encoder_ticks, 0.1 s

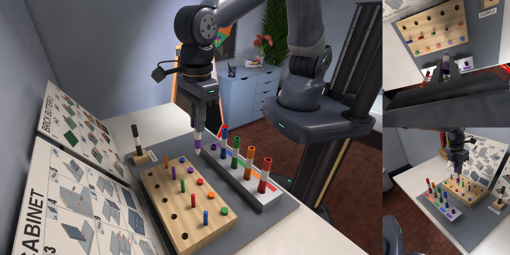R joints -26 41 71 0 68 5, 529 225 222, 1 0 -100, 34 -94 0, 17. Torso joints 546. Base. Camera 613 640 471, -14 -84 -52, -98 18 -3
1758,2513,2851,2050,2822,2109,17,546,0,0,2048

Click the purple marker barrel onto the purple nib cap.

1793,2449,2979,2048,2762,2075,0,546,0,0,2048
